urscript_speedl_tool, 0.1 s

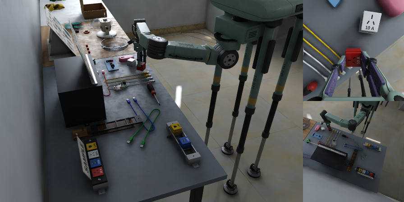R -71 811 1587, 0 100 0, 42 0 91, 40. Base. Camera 1632, 0 57 82, 100 0 0

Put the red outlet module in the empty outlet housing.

speedl(in_tool([-0.021, -0.024, -0.154, -0.01, 0.30, 0.04]), a=5)
rq_move(179)
set_base([0.000, 0.000, 0.00])
